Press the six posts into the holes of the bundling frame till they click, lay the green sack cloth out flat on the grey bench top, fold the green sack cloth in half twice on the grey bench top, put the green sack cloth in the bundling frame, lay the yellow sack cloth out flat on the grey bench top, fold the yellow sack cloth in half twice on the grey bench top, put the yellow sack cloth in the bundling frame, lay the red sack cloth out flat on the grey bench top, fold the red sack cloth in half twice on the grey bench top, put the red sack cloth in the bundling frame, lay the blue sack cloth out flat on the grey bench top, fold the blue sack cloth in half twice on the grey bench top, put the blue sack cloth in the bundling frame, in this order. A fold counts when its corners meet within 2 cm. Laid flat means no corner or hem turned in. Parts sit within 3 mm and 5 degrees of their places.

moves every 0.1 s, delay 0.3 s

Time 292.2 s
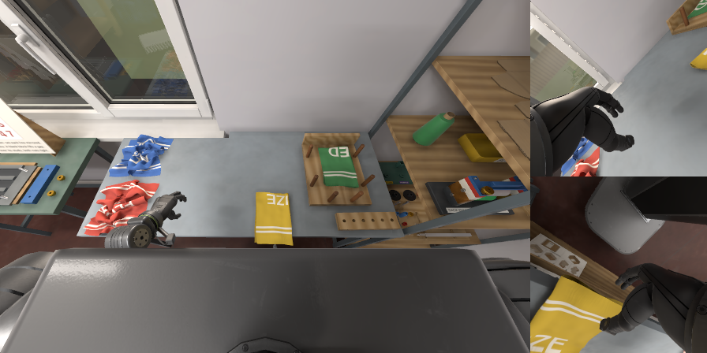C563 R509685258495531595481593468061t512503604i520575605m506576605r492534555l482533550e581622217 L428653293503598521487521403040t513487604i520434605m505434605r492466555l482467550e429610189 E500562

hold
hold
R501500500
hold
hold
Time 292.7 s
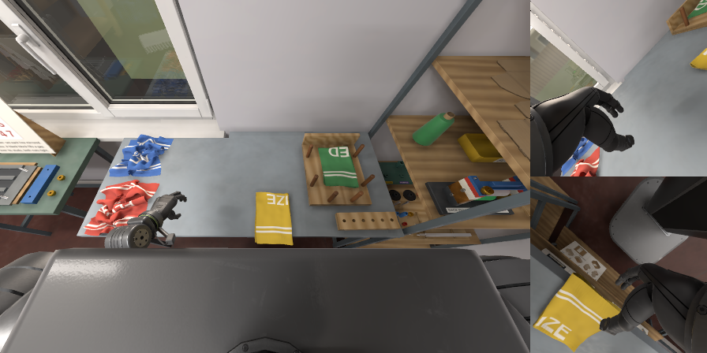C563 R510683254500526596500596474061t512503604i520575605m506576605r492534555l482533550e574621207 L428653293503598521487521403040t513487604i520434605m505434605r492466555l482467550e429610189 E500562

hold
hold
R502500501
R502500502
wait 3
R501511504501500499500
R501522508
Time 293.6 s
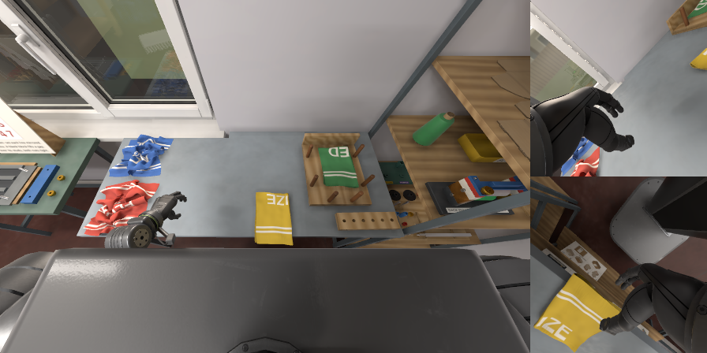C563 R510683254500526596500596474061t512503604i520575605m506576605r492534555l482533550e574621207 L428653293503598521487521403040t513487604i520434605m505434605r492466555l482467550e429610189 E500562

R501531516
R500532524
R500524534
R501514540499500500500
R501505539
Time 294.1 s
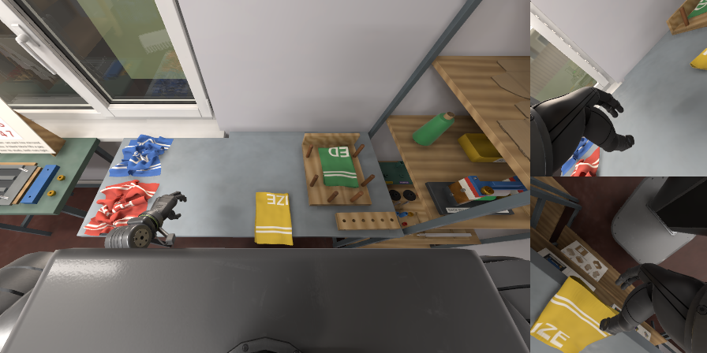C563 R510690257500525597501597475061t512503604i520575605m506576605r492534555l482533550e572622209 L428653293503598521487521403040t513487604i520434605m505434605r492466555l482467550e429610189 E500562

R501501534
R501500522
hold
R500500504
R500499501
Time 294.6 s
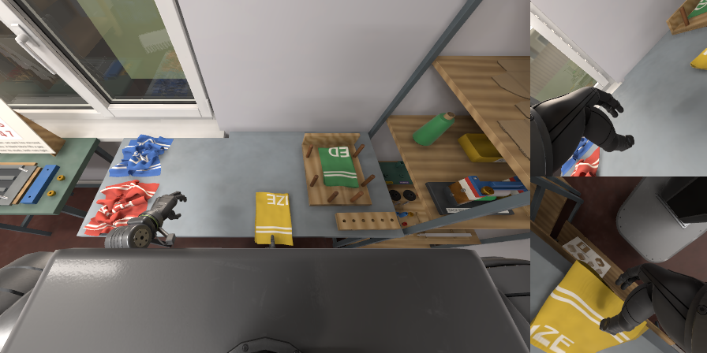C563 R510695273500525597501597475061t512503604i520575605m506576605r492534555l482533550e568625219 L428653293503598521487521403040t513487604i520434605m505434605r492466555l482467550e429610189 E500562

hold
hold
Rt500507500i500494500m500495500
R501499499
Ri500494500m500495500
R500498499t500505500i500494500m500495500
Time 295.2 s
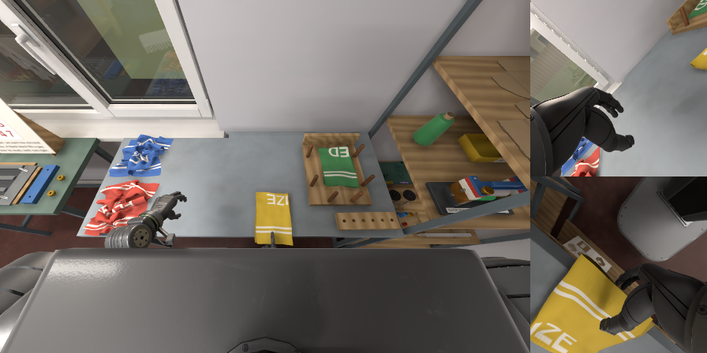C563 R510695274500526597501597474060t512503604i520575605m506576605r492534555l482533550e569625219 L428653293503598521487521403040t513487604i520434605m505434605r492466555l482467550e429610189 E500562

R500498499t500505500i500495500m500495500
R500498499i500495500m500495500
R501498499t500504500i500495500m500495500
R501498499t500504500i500496500m500495500
R501498499t500504500i500496500m500495500
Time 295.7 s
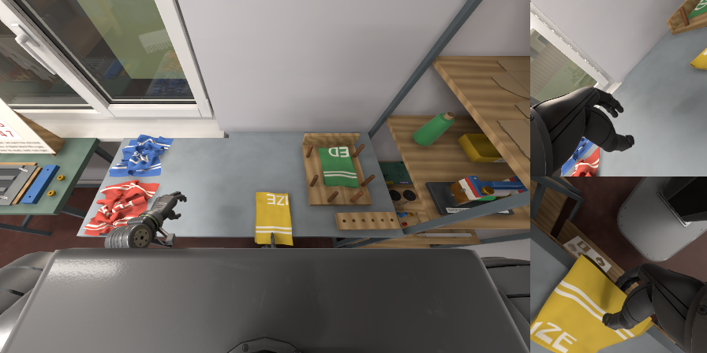C563 R510694274500526597500597474043t513512604i520566605m505568605r492534555l482533550e569625219 L428653293503598521487521403040t513487604i520434605m505434605r492466555l482467550e429610189 E500562

R501498499t500503500i500496500m500495500
R500498499t500504500i500496500m500495500
R500498500i500496500m500495500
R500498500t500504500i500496500m500495500
R501498499t500504500i500496500m500495500
